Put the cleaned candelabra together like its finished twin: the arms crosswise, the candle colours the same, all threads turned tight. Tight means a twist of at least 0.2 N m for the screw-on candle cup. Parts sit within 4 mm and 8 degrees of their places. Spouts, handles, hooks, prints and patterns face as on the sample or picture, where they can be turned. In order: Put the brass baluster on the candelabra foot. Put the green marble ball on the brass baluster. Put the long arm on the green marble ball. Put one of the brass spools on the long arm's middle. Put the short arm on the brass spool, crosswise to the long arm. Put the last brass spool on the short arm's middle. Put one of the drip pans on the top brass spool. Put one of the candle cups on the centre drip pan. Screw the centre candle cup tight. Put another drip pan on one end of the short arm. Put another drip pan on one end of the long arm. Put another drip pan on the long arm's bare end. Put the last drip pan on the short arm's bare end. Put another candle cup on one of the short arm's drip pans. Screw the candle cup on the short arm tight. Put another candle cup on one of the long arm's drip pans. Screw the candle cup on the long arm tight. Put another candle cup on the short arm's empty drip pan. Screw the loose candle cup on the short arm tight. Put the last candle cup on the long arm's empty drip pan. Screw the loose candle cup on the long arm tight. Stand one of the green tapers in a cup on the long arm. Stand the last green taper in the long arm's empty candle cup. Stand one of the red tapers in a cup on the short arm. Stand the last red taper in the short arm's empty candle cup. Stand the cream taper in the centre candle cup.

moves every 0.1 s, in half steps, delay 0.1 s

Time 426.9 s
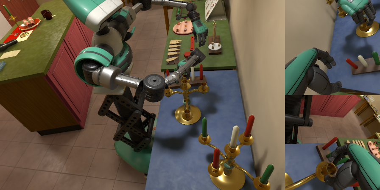C544 R522706483502600502439500579035t515522624i524572625m507572625r490540566l478539559e482646404 L554687537499600500468500595042t516482624i523425625m506425625r490460566l479461560e477628602

hold
hold
hold
R500500500
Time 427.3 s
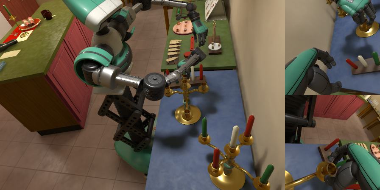C544 R522706483501600501437500578035t515522624i524572625m507572625r490540566l478539559e483646406 L554687537500600500468500595042t516482624i523425625m506425625r490460566l479461560e477628602

R500500500
R502500500
hold
R500500500
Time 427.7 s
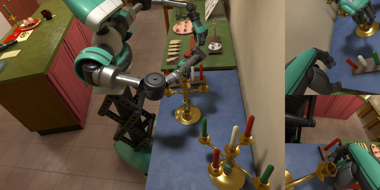C544 R522706483502600500437501578035t515522624i524572625m507572625r490540566l478539559e483646406 L554687537500600500468500595042t516482624i523425625m506425625r490460566l479461560e477628602

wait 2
R500500500500504500500t500503500i500497500m500496500
R500500500500510500500t500508500i500492500m500491500
R500500498502516500500t500511500i500489500m500488500e495494483
R498502498502526500500t500501500i499500500m500499500
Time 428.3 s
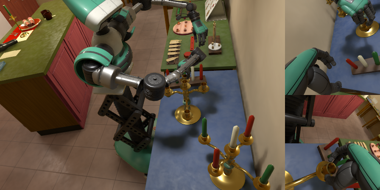C544 R522706483501600500440501580029t515524624i524569625m507569626r490540566l478539559e482646406 L554687537499600500468500595042t516482624i523425625m506425625r490460566l479461560e477628602

R498502498500552500500t501505498i499501499m499500498r500501498l501500499
R500502498500580500500t502511497i499499499m499497497r500500497l501500497
R500500498502596500500t502513497i499496499e467482429
R498500498504598499500t502513497i499494499m500494498r500500497
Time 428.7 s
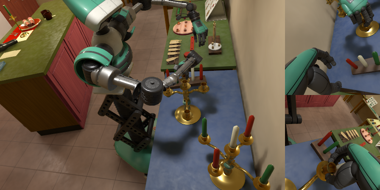C544 R522707483502600500469501595025t514527624i523567625m506566625r490540564l479539558e479645397 L554687537499600500468500595042t516482624i523425625m506425625r490460566l479461560e477628602

R498500500502594502500i499493498m500493498r500500497l501501498
R498500502502586502500i499492498l501501498e482476469
R498500502502564502500t503511497r500500497l500501498
R500498502502532500500l500500498
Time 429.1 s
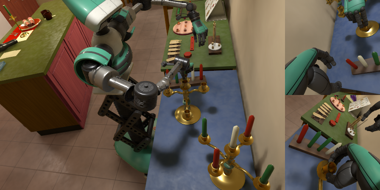C544 R522707483502600500532499595023t513528624i523567625m506566625r490540561l479540555e474639388 L554687537500600500468500595042t516482624i523425625m506425625r490460566l479461560e477628602

R500500500502510500500t505513497i499494499r500500497l500500498
hold
Rr499501498l500501498
R500500500498508500500t506518495i499491497m500491497l500501499
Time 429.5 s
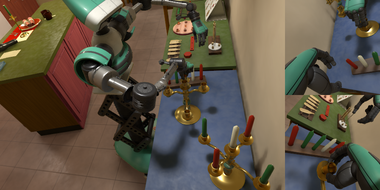C544 R522706483503600501546498589023t513528624i523566625m506565625r491540558l479540553e473639387 L554687537499600500468500595042t516482624i523425625m506425625r490460566l479461560e477628602

R500500500498534500500t507531488i498485495m499485494r499502500e498512498
R498500500500562502500t508539482i497480492m499481491r500502500
R500500500502576502500r500502499
R500500500502580500500t509540481i497479492m500480491l500501499
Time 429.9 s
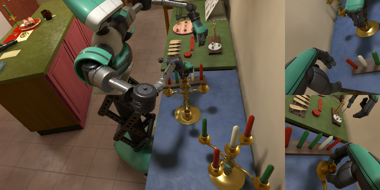C544 R522707483502600500563499578021t512529623i524565625m506565625r490542557l479541552e472641386 L554687537499600500468500595042t516482624i523425625m506425625r490460566l479461560e477628602

R502500500502582498500t511539481
R502500498502576500500
R502500498502548500500
R502500498500520500500t516536484i496483494m496480491
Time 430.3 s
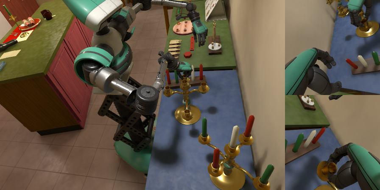C544 R522706483503600501594497535020t508530623i524564625m509566625r490543556l478542551e474648391 L554687537500600500468500595042t516482624i523425625m506425625r490460566l479461560e477628602

Rt518534486i497485495m496481492
Rt519531487i497486495m497482492
R501500496t519529489i497487495m499484493
R502500498500516500500t518528490m499485494
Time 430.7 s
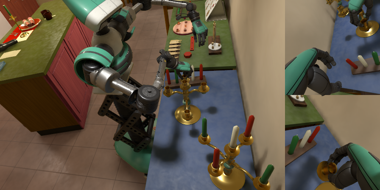C544 R522706483503600501596497527020t508529623i524564625m507566625r490543556l478542551e474650392 L554687537500600500468500595042t516482624i523425625m506425625r490460566l479461560e477628602

R500500498500540502500t517527490i497487496e513508528
R500500498500544502500t517527490
R500500498500526500500t517528489
Rt518530488i497485495m498484493
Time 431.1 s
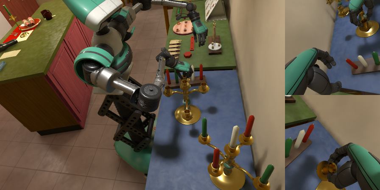C544 R522706483502600501600497509021t510529623i524564625m507566625r490543556l478542551e476651396 L554687537500600500468500595042t516482624i523425625m506425625r490460566l479461560e477628602

R500500498500504500500
Rt519531487m499484493
Ri497484494
R500500500500502500500t514522493i497489496m500490496 L493498497500502500500
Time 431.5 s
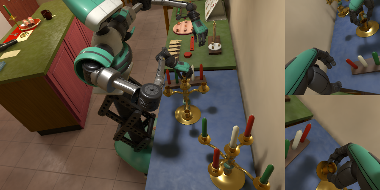C544 R522706483503600501600497506020t510529623i524565625m506564625r490543556l478542551e476651397 L554687537500600500468500595042t516482624i523425625m506425625r490460566l479461560e477628602

Rt504507499i499497499m499497499 L474494489500510500500
R500498498500500498500t500499500i500501500m499500500 L451494476500520500500
Ri500502500m500501500 L432502464500528500500
R500492498t501498500i500502500m500502500 L425516455500532500500
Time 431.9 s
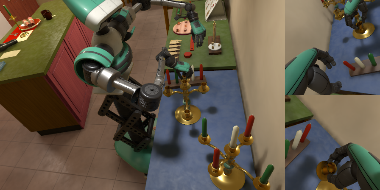C544 R522706483503600500600497506022t509528624i525565625m505565625r490543556l478542551e476651397 L549686535500600500474500597042t516482624i523425625m506425625r490460566l479461560e475628603

R500478500t501498500i499502500m500503500 L426534448500532500500
R500460498500502500500t502493500i499506500m500506500r500499502l500499501 L433548447500534502500
R499436484500504500500t504491500i499508500m500508500l500498504 L442558448500534502500
R502418465498506500500t504493500m501507500r500498506l501497504e495460470 L450564450500534500500e532506484
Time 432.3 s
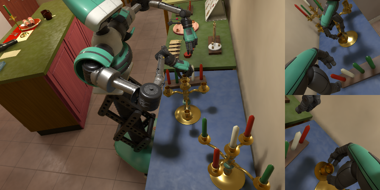C544 R522702483503600500600497506029t510525624i524569625m505568625r490543557l478542551e477650396 L534692526500600500497500600042t516482624i523425625m506425625r490460566l479461560e474629603

R501412441498506502500t503497501i500503500r500500504l501499505e484452454 L460566460500530500500
R500416423500506502500r500499503e469456441 L472560470500526500500
R500426409500506502500r500500502l500500503e455462429 L485538484
R501432404500508500500t501500500r500500502l500499502e449464432
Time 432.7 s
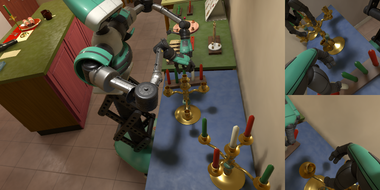C544 R522686472503600500600497501042t514518624i524575625m506575625r490541562l479540557e473642388 L526705518499600500518500598042t516482624i523425625m506425625r490460566l479461560e480631600

R502438400498508500500r500500502l500500502
R502442398498508500500t501500500r500500502 L498498502
R503446396498506502500
R501450394500506502500r500499501
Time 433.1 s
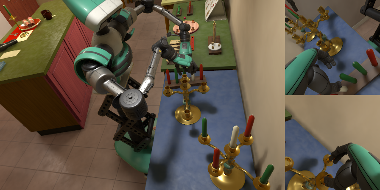C544 R522673452503600499600497496042t515518624i524575625m506575625r490541564l478539559e461635374 L525707517499600500520500598042t516482624i523425625m506425625r490460566l479461560e481632599

R503452392500508502500r500499501
R503454392500508500500e423474459
R503456392498508500500
R503456392498508500500
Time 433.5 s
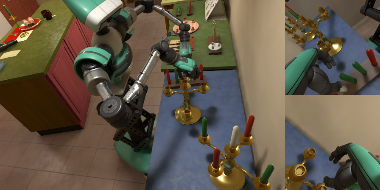C544 R523663431502600500600498491042t515518625i524575625m506575625r490540566l478539559e446631365 L525707517499600500520500598042t516482624i523425625m506425625r490460566l479461560e481632599

R503458392498508502500 L500500500
R503458392500508502500
R502460390500506500500
R503464392500506500500
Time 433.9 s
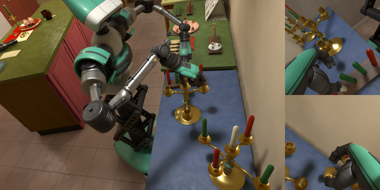C544 R523655409501600499599499486042t515518625i524575625m506575625r490540566l478539559e433628360 L525707517499600500520500598042t516482624i523425625m506425625r490460566l479461560e481632599

R502478400500506500500
R503490418500506500500
R501498451
R501500482498502500500
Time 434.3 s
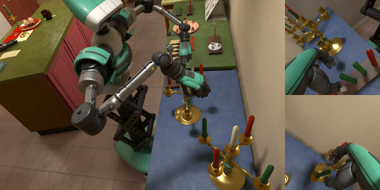C544 R523650389501600500598499482042t515518625i524575625m506575625r490540566l478539559e424628359 L525707517499600500520500598042t516482624i523425625m506425625r490460566l479461560e481632599

hold
hold
hold
hold
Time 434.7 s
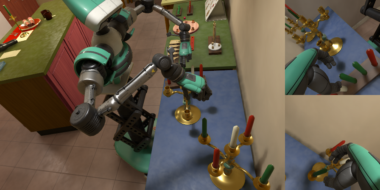C544 R524650386501600499598499481042t515518625i524575625m506575625r490540566l478539559e424628358 L525707517499600500520500598042t516482624i523425625m506425625r490460566l479461560e481632599

L498520500500502500500t499497500i501503500m500504500
L498540500t499496500i501504500m500505500
L498554502t500496500i500504500m500505500
L500552502498500500500t500496500i500505500m500505500
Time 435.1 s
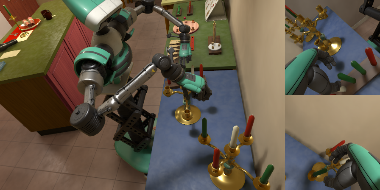C544 R523650386501600499598499481042t515518625i524575625m506575625r490540566l478539559e424628358 L525711517499600500521500598037t515480624i524427625m506428626r490460566l479461560e482633598

L500546500t500497500i500504500m500505500
L500536500t500497500i500504500m500505500
L500520500t500497500i500504500m500505500
L500508500t500496500i500504500m500505500
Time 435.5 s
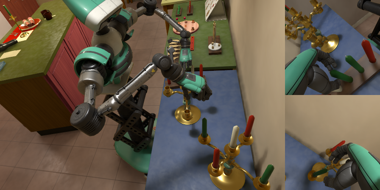C544 R524650386501600499598499481042t515518625i524575625m506575625r490540566l478539559e424628358 L525720517499600499521501598028t515476624i524432625m506434626r490460566l479461560e483636597

Li500505500m500505500
Lt500496500i500505500m500506500
Lt500496500i500505500m500506500
Lt500496500i500505500m500506499
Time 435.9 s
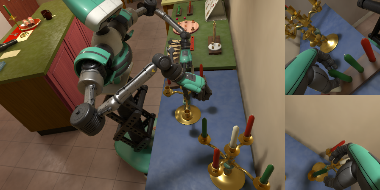C544 R524650386501600499598499481042t515518625i524575625m506575625r490540566l478539559e424628358 L525721517499600499521501598018t515472624i524438625m506440626r490460566l479461560e484636596

Lt500501500i500505500m500501499
Li500505500
Lt500498500i500502500m500501500
Lt501488497i499503498m500505498r500500499l500500499
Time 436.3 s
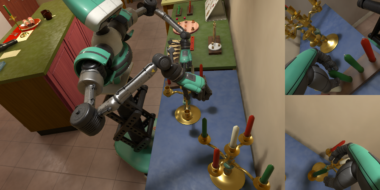C544 R524650386501600499598499481042t515518625i524575625m506575625r490540566l478539559e424628358 L525721517499600499521501598015t515473625i524443626m506443625r490460566l479461560e484636596

Lt501481495i498505498m500508497r500500497l501500497
L500490500t501486496i499504498m500506497
L500470500t501486496i499507498m500507497r500500497l501500497
L500442498500496500500t501484495i498508497m499509496r500500497l501500497
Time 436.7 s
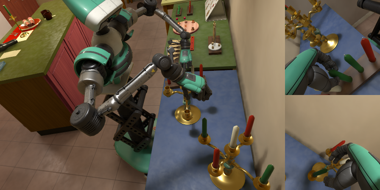C544 R524650386501600499598499481042t515518625i524575625m506575625r490540566l478539559e424628358 L525721517499600499521501598012t516469624i524442626m506443625r490460563l479461557e484636597

L499418494500486500500i498508497
L497400484500476500500r500500497l500500498e473468521
L497392470498468500500t501481494i498509496m500509495r500500497l500500498e480466514
L496392456498464500500t501479493i498510496m500510495
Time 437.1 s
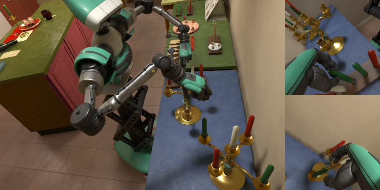C544 R524650386501600499598499481042t515518625i524575625m506575625r490540566l478539559e424628358 L525706516499600499512501599011t516469624i524443625m506444625r490460560l480461555e479632600

L496396444500464500500t501478493i498511496m500511495r500499498l500499498
R500500500 L494402434500464500500t501478492
L493408426500462500500
L492412420498462500500m499511494r499499499l500499499
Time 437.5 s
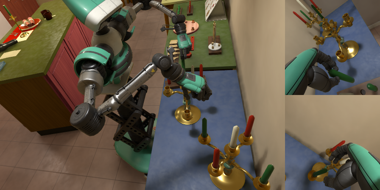C544 R524650386501600499598499481042t515518625i524575625m506575625r490540566l478539559e424628358 L524685505500600499488501599011t516469624i524443625m507444625r491459558l479460552e479626600

L492416414498462500500e544452462
L493428416498464502500
L492450424500466500500r500499499l500499499
L494472444500476500500
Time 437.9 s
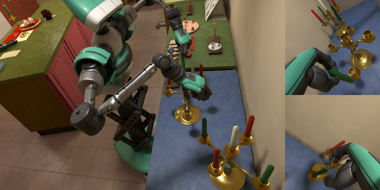C544 R524650386501600499598499481042t515518625i524575625m506575625r490540566l478539559e424628358 L522669489500600499463501593010t516469624i524443625m506444625r490458557l478459551e487618593

L497488470498488500500
hold
hold
hold
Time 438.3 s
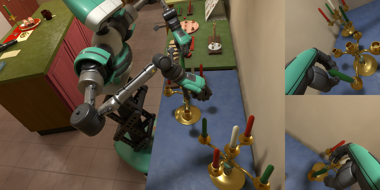C544 R524650386501600499598499481042t515518625i524575625m506575625r490540566l478539559e424628358 L521665481500600499453501588010t516469624i524443625m506444625r490458556l478458551e492614587

hold
hold
L502516502500498498500
L505532503
